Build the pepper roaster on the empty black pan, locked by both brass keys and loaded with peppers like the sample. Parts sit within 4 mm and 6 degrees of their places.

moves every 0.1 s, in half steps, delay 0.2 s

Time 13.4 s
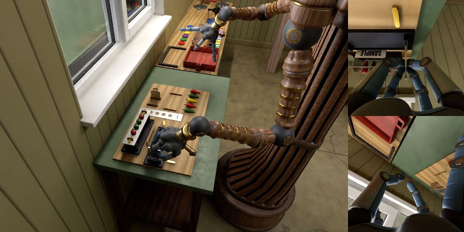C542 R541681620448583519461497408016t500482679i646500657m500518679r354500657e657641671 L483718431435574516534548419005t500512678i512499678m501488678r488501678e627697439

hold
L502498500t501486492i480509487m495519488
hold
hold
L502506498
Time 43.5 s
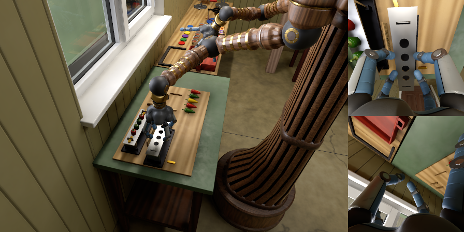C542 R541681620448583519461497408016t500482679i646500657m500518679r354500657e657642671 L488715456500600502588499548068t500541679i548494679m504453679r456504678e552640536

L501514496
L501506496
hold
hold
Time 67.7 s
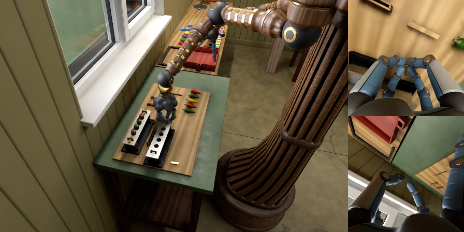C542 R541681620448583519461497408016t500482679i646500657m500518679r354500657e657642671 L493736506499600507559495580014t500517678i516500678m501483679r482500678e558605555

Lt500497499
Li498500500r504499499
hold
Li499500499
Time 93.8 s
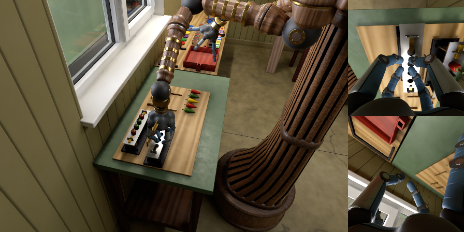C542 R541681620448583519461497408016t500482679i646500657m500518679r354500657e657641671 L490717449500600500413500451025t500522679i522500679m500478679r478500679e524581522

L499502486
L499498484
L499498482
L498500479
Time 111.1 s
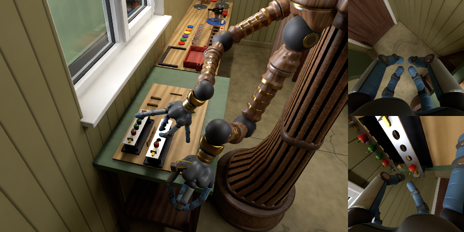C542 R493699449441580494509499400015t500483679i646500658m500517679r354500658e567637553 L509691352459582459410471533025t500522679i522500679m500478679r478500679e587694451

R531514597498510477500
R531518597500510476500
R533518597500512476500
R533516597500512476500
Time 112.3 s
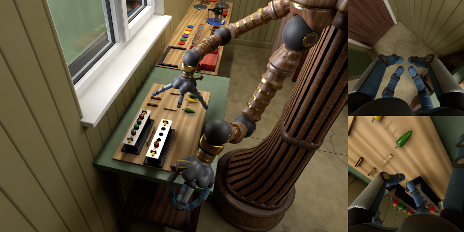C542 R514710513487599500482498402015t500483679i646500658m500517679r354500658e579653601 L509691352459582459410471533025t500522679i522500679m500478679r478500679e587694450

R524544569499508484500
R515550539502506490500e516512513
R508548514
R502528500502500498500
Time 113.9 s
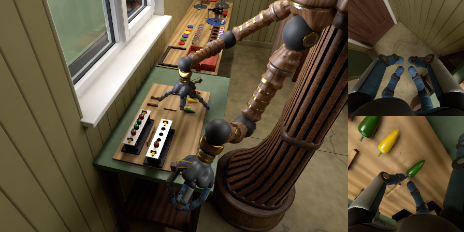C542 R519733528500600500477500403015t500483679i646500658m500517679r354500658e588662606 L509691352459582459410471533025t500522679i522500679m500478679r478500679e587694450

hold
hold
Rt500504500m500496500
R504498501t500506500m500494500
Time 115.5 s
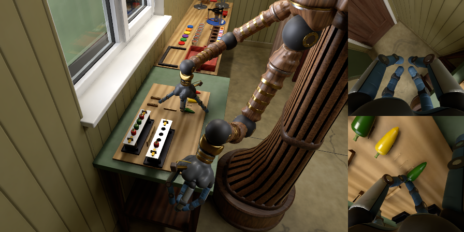C542 R519733528492600501477500403003t500489679i643500661m500511679r357500660e591664608 L509692352459582459410471533025t500522679i522500679m500478679r478500679e587694450

R508456501508500534500
R508456499508500534500
R506456499510500536500
R503454496510500536500
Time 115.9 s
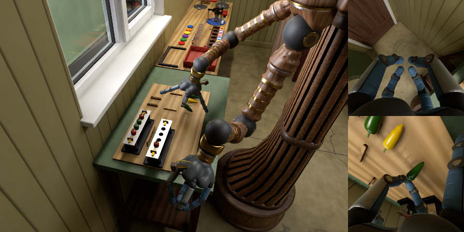C542 R519723528466594507477499403003t500489679i643500661m500511679r357500661e594664613 L509691352459582459410471533025t500522679i522500679m500478679r478500679e587694450

R497446481508494534500
R491438462507488530500e471478491
R478440439504484521500e454470471
R469448423502482513500e449468456
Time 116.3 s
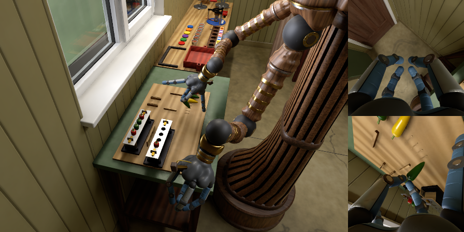C542 R517711523443581510482499402003t500489679i643500661m500511679r357500661e592662614 L509691352459582459410471533025t500522679i522500679m500478679r478500679e587694450

R467456415501482506500e449468446
R465462410500482502500e449468442
R465462410500482502500e452466440
R465464410500482502500e456466439
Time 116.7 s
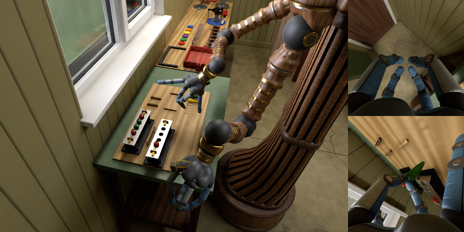C542 R509701505438578504495500400003t500489679i643500661m500511679r357500661e581655602 L509692352459582459410471533025t500522679i522500679m500478679r478500679e587694450

R463470410498484502500e461466434
R462474408498486500500e464466428
R464480406498488500500e470468419
R462488406498492502500e475470414
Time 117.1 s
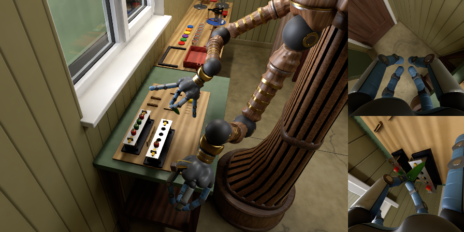C542 R500695484437578496507501400003t500489679i643500661m500511679r357500661e571647587 L509691352459582459410471533025t500522679i522500679m500478679r478500679e587694451

R462494406e480470407
R464500408e485470402
R470506419
R475510437
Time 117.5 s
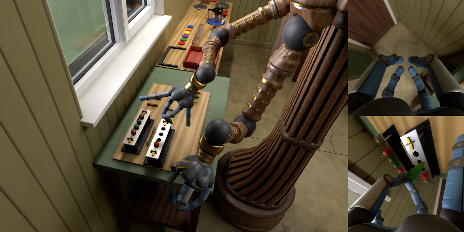C542 R491694462438578494510500400003t500489679i643500661m500511679r357500661e567640566 L509691352459582459410471533025t500522679i522500679m500478679r478500679e587694451

R486522463
R496530489
R500522502
hold
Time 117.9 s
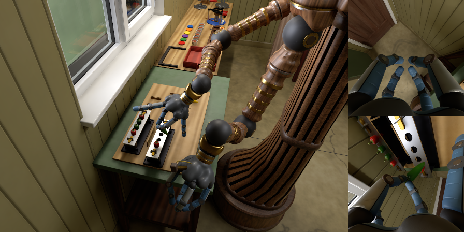C542 R487698452437578494510500400003t500489679i643500661m500511679r357500661e567639555 L509692352459582459410471533025t500522679i522500679m500478679r478500679e587694451

hold
hold
R488508500
R472514499
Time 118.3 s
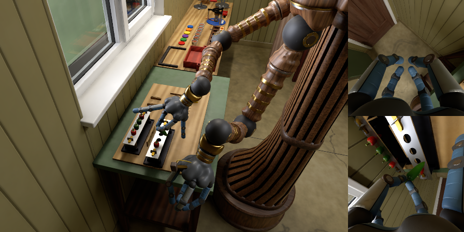C542 R487699452437578493510500401003t500489679i643500661m500511679r357500661e568639555 L509691352459582459410471533025t500522679i522500679m500478679r478500679e587694451

R464516500
R466516498
R476518500
R490520500
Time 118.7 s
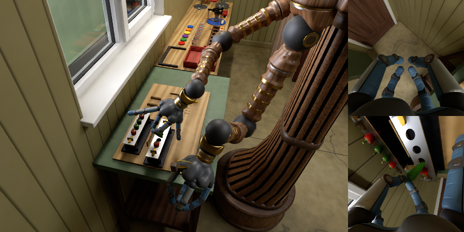C542 R479704452437578494510500400003t500489679i643500661m500511679r357500661e568638550 L509692352459582459410471533025t500522679i522500679m500478679r478500679e587694451

R506524501
R518522503
R530514503
R536504504e500506510
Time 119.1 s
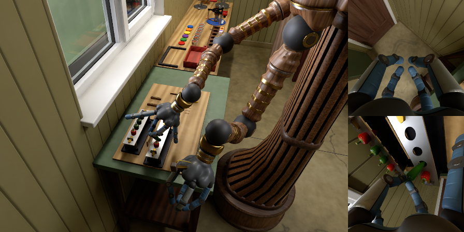C542 R479709451437578493510500401003t500489679i643500661m500511679r357500661e569640549 L509691352459582459410471533025t500522679i522500679m500478679r478500679e587694451

R536500502
R532504502
R522514502
R510522502m500499499
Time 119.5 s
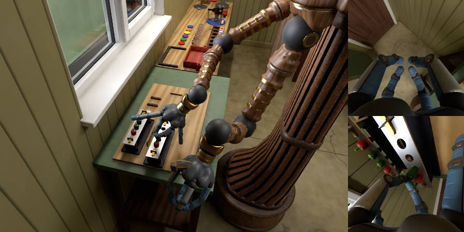C542 R486710452437577493510499401003t500489679i643500661m500511679r357500661e570643553 L509691352459582459410471533025t500522679i522500679m500478679r478500679e587694451

R504516501t500501500m500499500
Rt500499500m500501500
Rt500498500
Rt500497500m500502500
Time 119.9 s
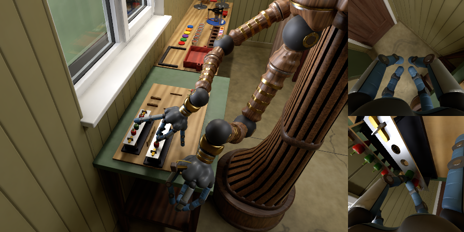C542 R487714452437577493510500401003t500489679i643500661m499512679r357500661e571644552 L509691352459582459410471533025t500522679i522500679m500478679r478500679e587694451

Rt500497500m500503500
Rt500495500i501500499m500505500
Ri502500498m500503500r498500498
hold
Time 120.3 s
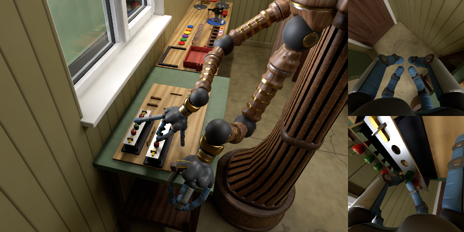C542 R487714452437578493510500401009t500486679i643500661m499515679r357500661e571644552 L509691352459582459410471533025t500522679i522500679m500478679r478500679e587694451

Ri503500497r497500497
Ri504500496
Ri505500496r495500496
hold
hold
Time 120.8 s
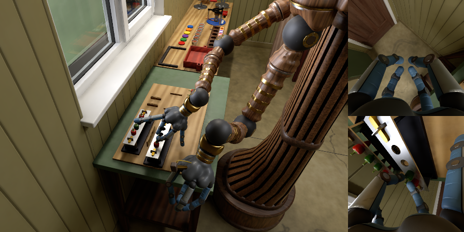C542 R487714452437578493510500401014t500483679i642500661m499516679r357500660e571644552 L509691352459582459410471533025t500522679i522500679m500478679r478500679e587694451

R512474502t500499500m501502500r499500499
R523450506
R533436518500500498500
R541436534499502494500
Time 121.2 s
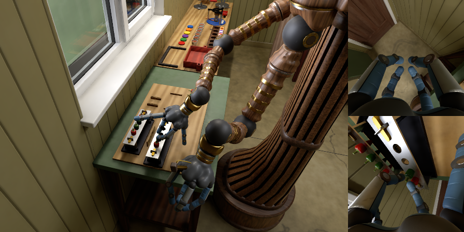C542 R489708452437577493510500401015t500482679i646500657m500517679r354500657e570643555 L509692352459582459410471533025t500522679i522500679m500478679r478500679e587694451

R540458562500506488500e492498557
R535488588501508484500e499510571
R531506601499508482500e509520577
R532512603499508482500e515524576
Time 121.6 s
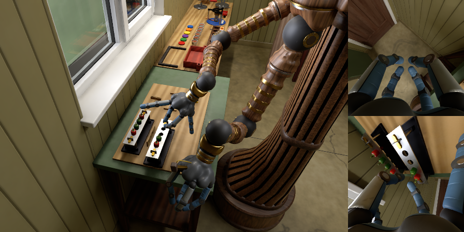C542 R497700465443582495507498400016t500482679i646500657m500518679r354500657e569644569 L509691352459582459410471533025t500522679i522500679m500478679r478500679e587694451

R533512601499510482500e517522572
R533512599500510480500
R533512601502508480500
R532514601501508482500
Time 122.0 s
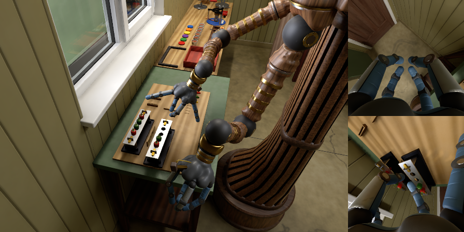C542 R504703487454589497500496400016t500482679i646500657m500518679r354500657e573650587 L509691352459582459410471533025t500522679i522500679m500478679r478500679e587694450

R532514601499510482500e528518568
R531512601500510480500
R530512603500508480500
R532512601500508480500
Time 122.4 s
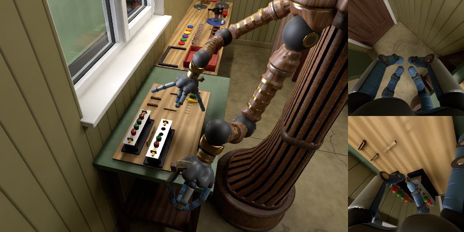C542 R511706509467594499493496400016t500482679i646500657m500518679r354500657e581655603 L509691352459582459410471533025t500522679i522500679m500478679r478500679e587694450

R532512601502510480500
R533512601501510482500e537508555
R532514601499508482500e539506556
R532514603500508480500e541506552
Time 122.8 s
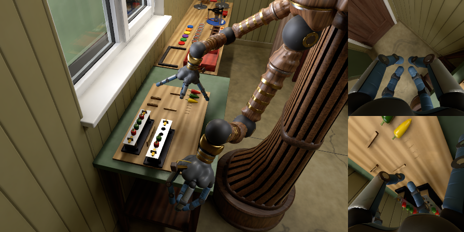C542 R518709532480598500486497401016t500482679i646500657m500518679r354500657e590659616 L509691352459582459410471533025t500522679i522500679m500478679r478500679e587694450

R530514603500510480500e540504548
R531516601501508482500
R528528590501508484500
R525540574501506486500
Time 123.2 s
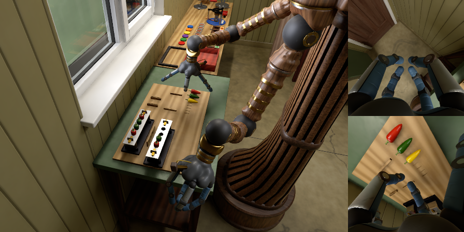C542 R525712554493600500480498402016t500482679i646500657m500518679r354500657e601660628 L509691352459582459410471533025t500522679i522500679m500478679r478500679e587694450

R515548543502504490500
R505546515501502496500
R504528501
hold
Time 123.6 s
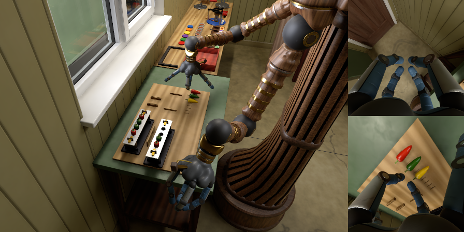C542 R528722564500600500477500403016t500482679i646500657m500518679r354500657e607664631 L509691352459582459410471533025t500522679i522500679m500478679r478500679e587694450

hold
R502498502
R502502502
R502516502
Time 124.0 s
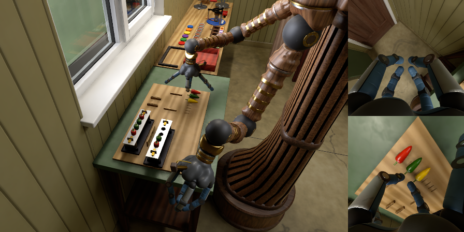C542 R528723564500600500477500403016t500482679i646500657m500518679r354500657e607664631 L509691352459582459410471533025t500522679i522500679m500478679r478500679e587694450

R502532502
R502540502
R502538502
R504536503
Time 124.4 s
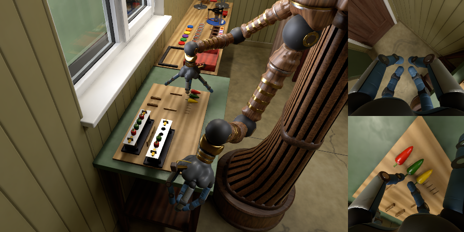C542 R528729564500600500477500403016t500482679i646500657m500518679r354500657e609666630 L509691352459582459410471533025t500522679i522500679m500478679r478500679e587694450

R504530501e500504498
R504516501
hold
R502498500
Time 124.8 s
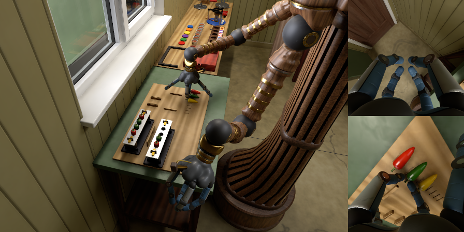C542 R528736564500600500477500403016t500482679i646500657m500518679r354500657e610667629 L509692352459582459410471533025t500522679i522500679m500478679r478500679e587694450

Rt500503500m500497500
Rt500505500m500495500
Rt500505500m500495500
Rt500506500m500494500
Rt500506500m500494500
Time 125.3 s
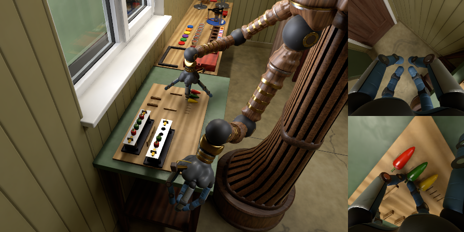C542 R528736564500600500477500403009t500486679i646500657m500515679r354500657e610667629 L509691352459582459410471533025t500522679i522500679m500478679r478500679e587694450

Rt500506500m500494500
Rt500502499i499500501m500497498
Ri497500502r502500502
Ri497500503r503500503
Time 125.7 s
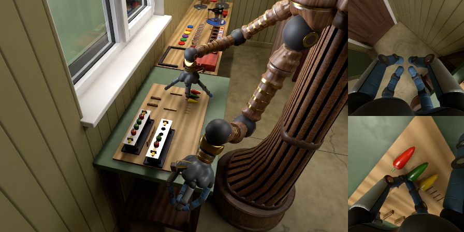C542 R528736564500600500477500403002t500490680i646500657m500512681r354500657e610667629 L509691352459582459410471533025t500522679i522500679m500478679r478500679e587694450

Ri497500503
hold
R504498501502500502500i499500501
R504486501504500511500
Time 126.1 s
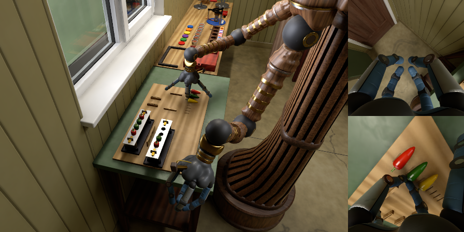C542 R528736564500600500477500403003t500489679i643500660m500512679r357500660e610667629 L509691352459582459410471533025t500522679i522500679m500478679r478500679e587694450

R504472501504500521500
R506462499507500530500
R508458501508500534500
R508456501508500536500
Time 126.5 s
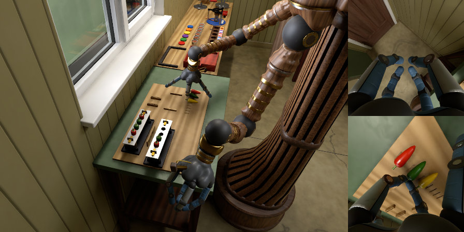C542 R528731564485599504477500403003t500489679i643500660m500512679r357500660e615668632 L509691352459582459410471533025t500522679i522500679m500478679r478500679e587694450

R506456499508500536500
R504456499510500534500
R503454494510500534500
R498444477508494534500
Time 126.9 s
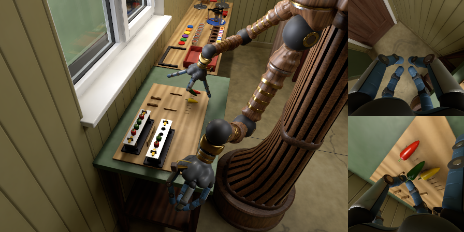C542 R528721564459591510477500403003t500489679i643500660m500512679r357500660e622669637 L509691352459582459410471533025t500522679i522500679m500478679r478500679e586694450

R489438457506488532500
R479444435504486523500
R473456416502484513500
R468466407501484504500
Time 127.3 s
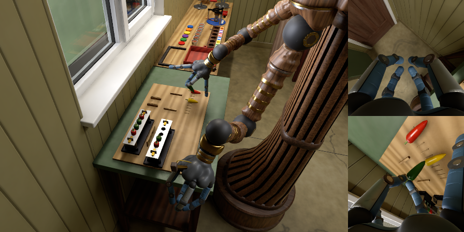C542 R524708555439579510484500401003t500489679i643500660m500512679r357500660e620668636 L509691352459582459410471533025t500522679i522500679m500478679r478500679e586694450

R466470405500486502500e426488446
R466470405498486502500
R468470405498484502500
R468472407500486502500
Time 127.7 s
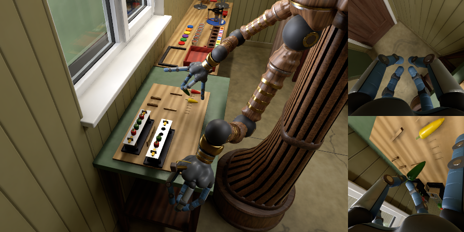C542 R516701533437578504495500400003t500489679i643500660m500512679r357500660e603666624 L509692352459582459410471533025t500522679i522500679m500478679r478500679e587694450

R466474406500488500500
R465478402498488500500e435472433
R465482402498490502500e439470432
R464484404500492502500e446470425
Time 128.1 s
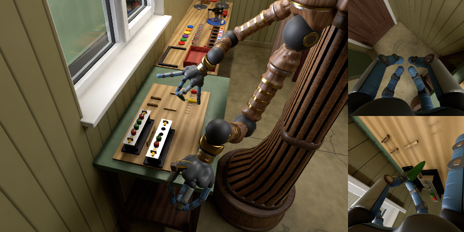C542 R508696511438578498505501400003t500489679i643500660m500512679r357500660e589661608 L509691352459582459410471533025t500522679i522500679m500478679r478500679e587694450

R467488403500492502500e451472420
R467492403e456472417
R465496402498498502500e461470412
R465498402498498502500e466468408
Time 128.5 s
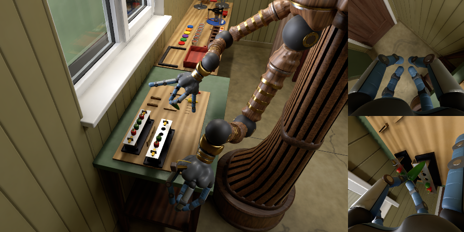C542 R500694489438578495509501400003t500489679i643500660m500512679r357500660e577655590 L509692352459582459410471533025t500522679i522500679m500478679r478500679e587694450

R466500405e472468408
R470504417e481472415
R475508435e488476431
R487522461
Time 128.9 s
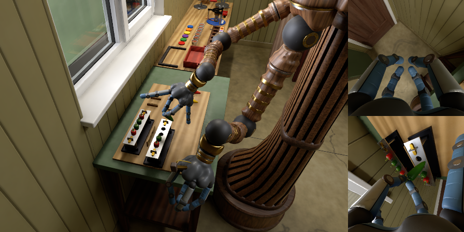C542 R492694468438578495510501400003t500489679i643500660m500512679r357500660e571648570 L509692352459582459410471533025t500522679i522500679m500478679r478500679e587694451

R494528487
R500520502
hold
R501500504
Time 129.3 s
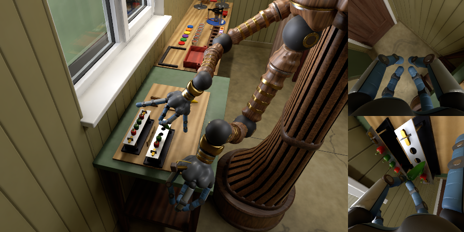C542 R490699462437578494510501400003t500489679i643500660m500512679r357500660e571648564 L509691352459582459410471533025t500522679i522500679m500478679r478500679e587694451

hold
hold
hold
hold
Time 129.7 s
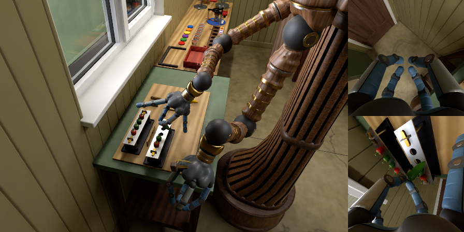C542 R490700462437578494510500401003t500489679i643500660m500512679r357500660e571648564 L509691352459582459410471533025t500522679i522500679m500478679r478500679e587694451

hold
hold
R488504500
R472512497
R466514496
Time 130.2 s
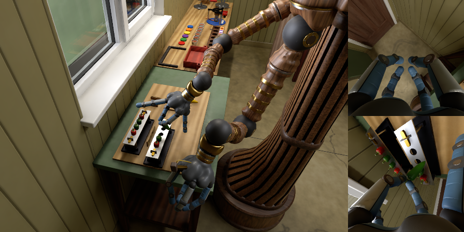C542 R489700462437578494510500401003t500489679i643500660m500512679r357500660e571647563 L509691352459582459410471533025t500522679i522500679m500478679r478500679e587694451

R467514494
R468514496
R474516497
R494518501
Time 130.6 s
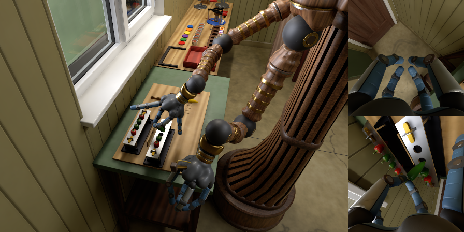C542 R481704461437578494510501400003t500489679i643500660m500512679r357500660e570645559 L509692352459582459410471533025t500522679i522500679m500478679r478500679e587694451

R514520502
R526518503
R530512505
R531504506
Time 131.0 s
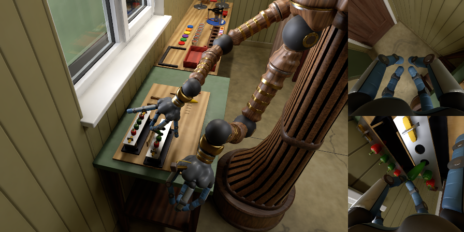C542 R480708461437578494510500401003t500489679i643500660m500512679r357500660e572648559 L509692352459582459410471533025t500522679i522500679m500478679r478500679e587694451

R534498504
R534498504
R530502505
R520512504e502504500
